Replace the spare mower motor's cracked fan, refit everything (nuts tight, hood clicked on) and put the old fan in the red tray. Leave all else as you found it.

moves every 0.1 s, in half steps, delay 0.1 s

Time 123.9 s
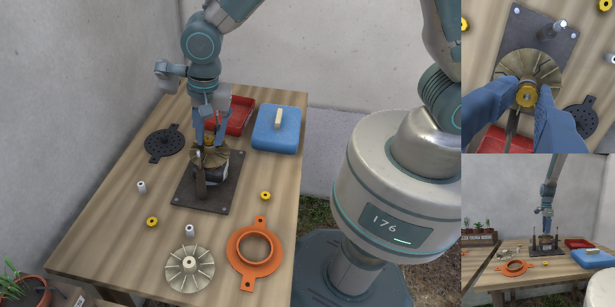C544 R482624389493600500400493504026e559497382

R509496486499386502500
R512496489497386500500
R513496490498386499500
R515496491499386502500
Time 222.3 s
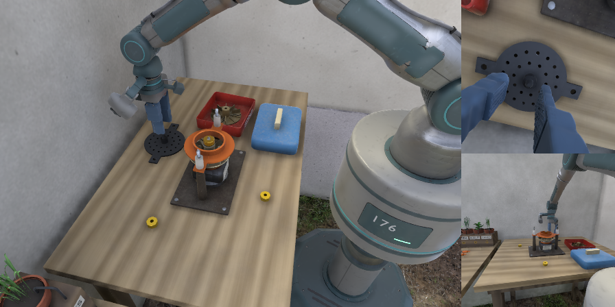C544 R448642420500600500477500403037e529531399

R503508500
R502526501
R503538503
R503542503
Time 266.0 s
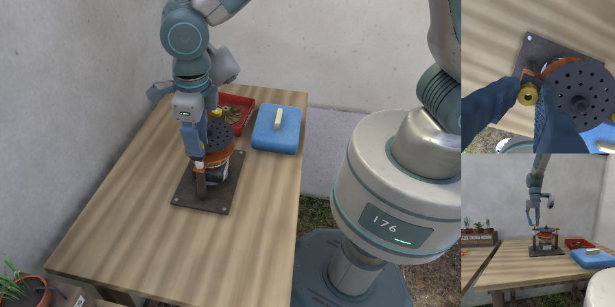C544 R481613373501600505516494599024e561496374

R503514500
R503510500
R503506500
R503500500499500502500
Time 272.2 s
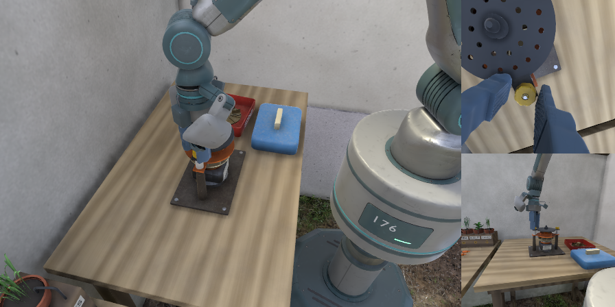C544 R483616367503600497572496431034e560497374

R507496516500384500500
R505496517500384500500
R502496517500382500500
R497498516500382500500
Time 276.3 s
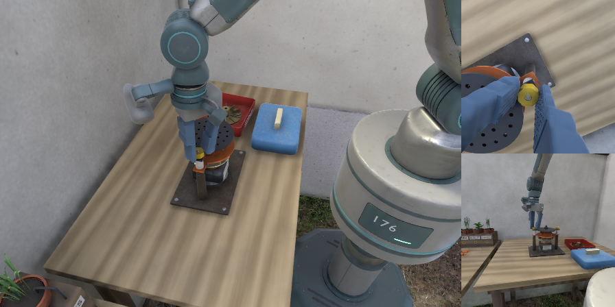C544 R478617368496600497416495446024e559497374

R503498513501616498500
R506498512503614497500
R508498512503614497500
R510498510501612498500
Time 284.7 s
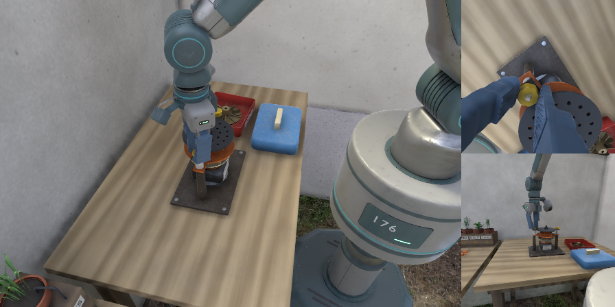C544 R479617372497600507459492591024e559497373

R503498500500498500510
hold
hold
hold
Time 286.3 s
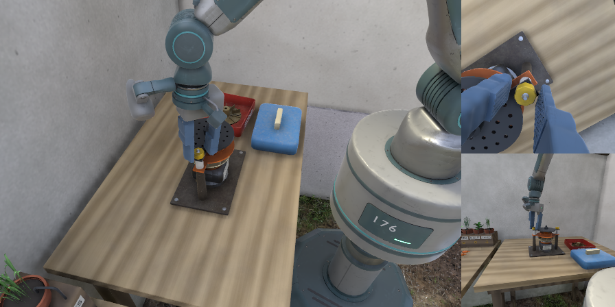C544 R477617367492600495418490443034e560496375

R516496493497384500500
R517498495497384500500
R517496498497388500500
R514496501497410500500
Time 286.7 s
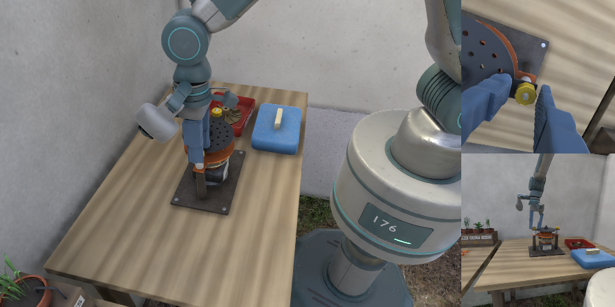C544 R480616366498599490481490402034e559497375

R511498506499438502500
R506498505500468500500
hold
hold
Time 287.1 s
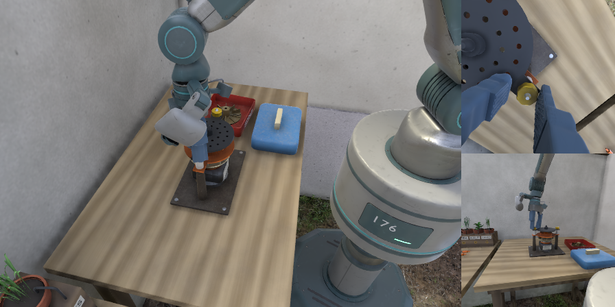C544 R482616366503599490530489405034e558498376

hold
R504498501500500500466
hold
hold
hold
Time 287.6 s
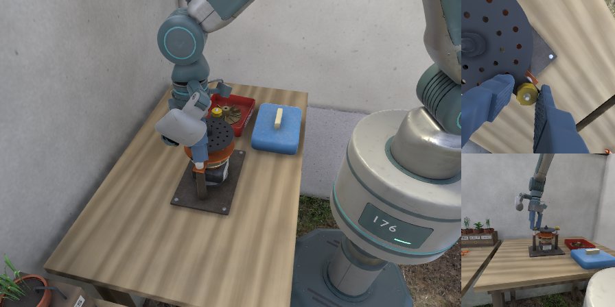C544 R482616366503599490530489405025e558498376

R503496500
hold
R501496498500516500500
R498496499502544501500
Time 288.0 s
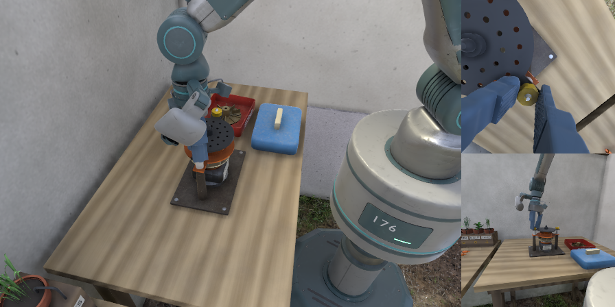C544 R482616366504599489530489405024e558498376

R494496498502572501500
R492496501502596501500
R490496502502608501500
R491496505501612498500
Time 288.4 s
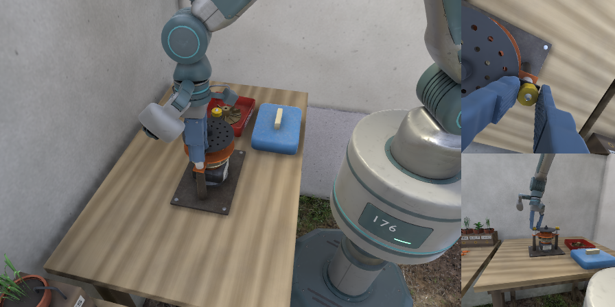C544 R480616366499599489491489401024e560497376

R492496509501614498500
R494496511503614500500
R497496513503612500500
R500496513501612498500
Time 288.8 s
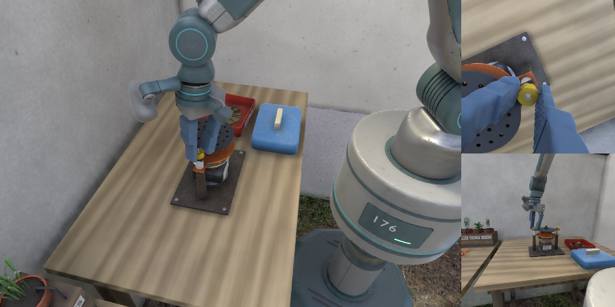C544 R478616367491599493420488441024e561496375

R501496514501614498500
R504496514501614498500
R508498512500604500500
R508498509500588500500
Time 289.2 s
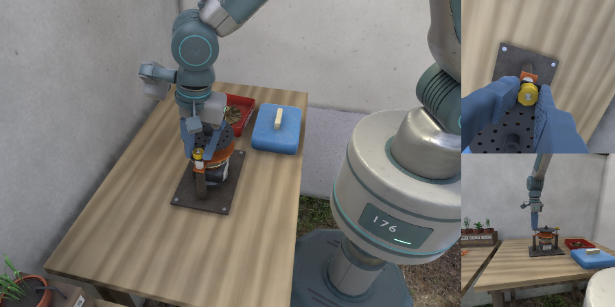C544 R477616370490599503405489530024e561496374

R508498506500562500500
R505498504501530498500
hold
hold
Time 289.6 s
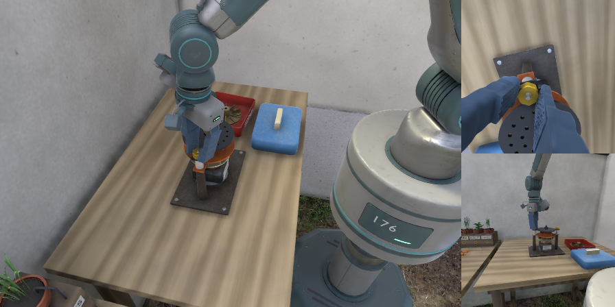C544 R478616372492599508427489568024e561496373

R502498501499502502514
hold
hold
R503498500
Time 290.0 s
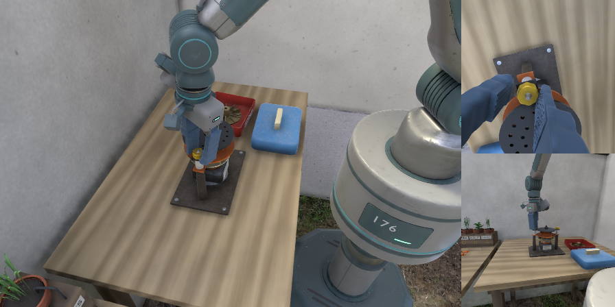C544 R478616372492599508428489568038e561496373

hold
R502496501
R500490503
R502472504
R507452508
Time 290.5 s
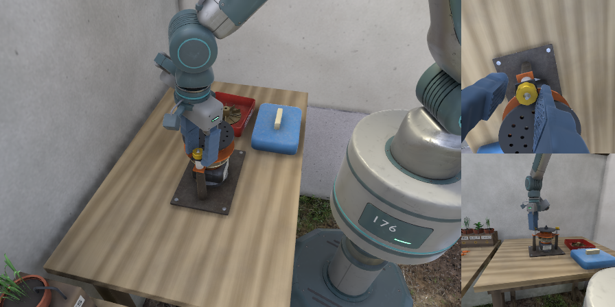C544 R478616372492599507428489569038e561496373

R521436522498494499500
R538432541498490499500
R560454566497484497500
R576484584498480496500
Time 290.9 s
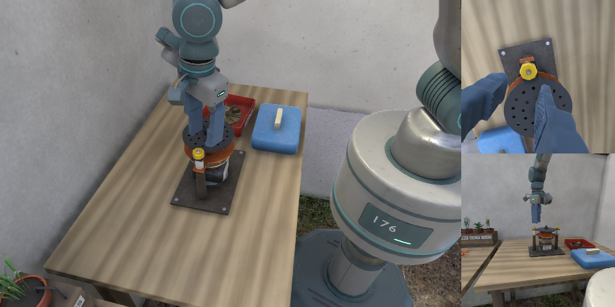C544 R482604377492599506425490566038e570491376

R579512593498478496500
R578528591498478496500
R578540589498480496500
R576546587498480496500
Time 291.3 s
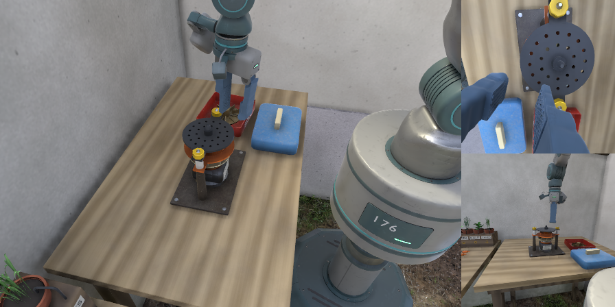C544 R498605396494600503416493553038e580487383

R576550587499480494500
R574554586501480496500
R574556583501480496500
R574558583501480496500
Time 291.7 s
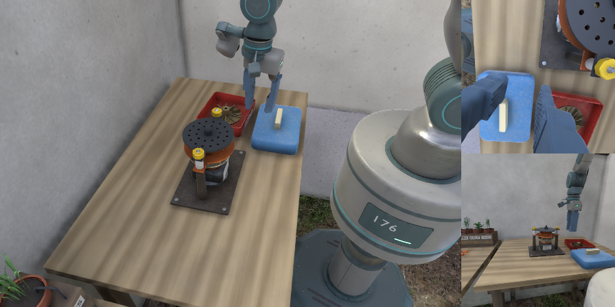C544 R514616415496600501408496540038e582487390

R568558581501482496500
R562556573500484497500
R548542555500488497500
R532528536503492497500
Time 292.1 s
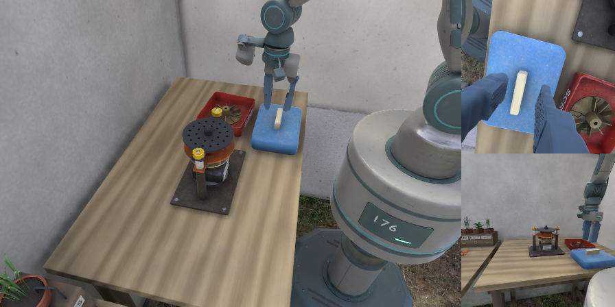C544 R529629432499600499404499526038e580490400

R516514515
R505502504
hold
hold
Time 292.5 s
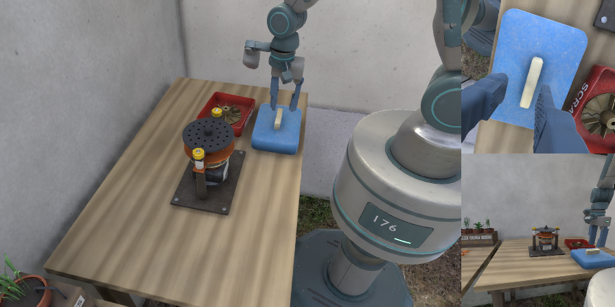C544 R533633437500600500403500523038e578491404

hold
hold
R501500498
hold
hold
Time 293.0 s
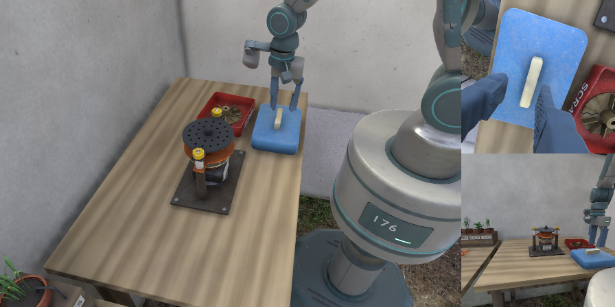C544 R533633437500600500403500523038e578491404

hold
R501516498
R503532500
R503540500
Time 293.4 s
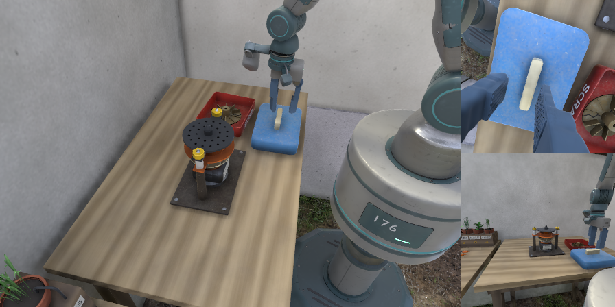C544 R533636437500600500403500523038e577492404

R503538500
R503530500
R503520500
R506512499
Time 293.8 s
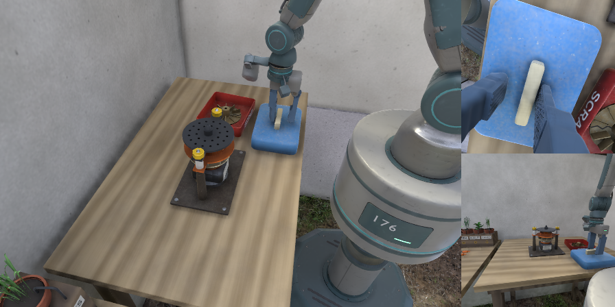C544 R533643437500600500403500523038e571496409

R507506498
R504502498
hold
hold
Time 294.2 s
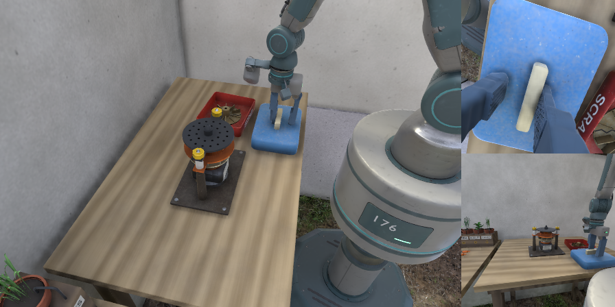C544 R534645437500600500403500523038e570497410

hold
R503498500500500500462
hold
hold
hold
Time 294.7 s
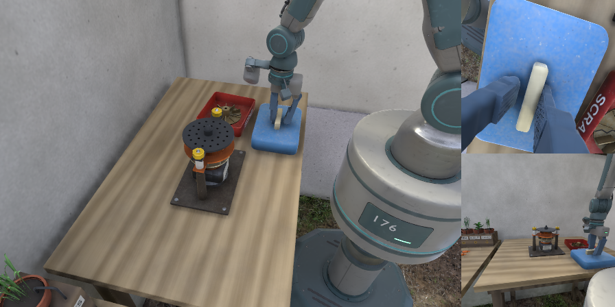C544 R534645437500600500403500523024e570497410

hold
hold
R501494498
R501476498
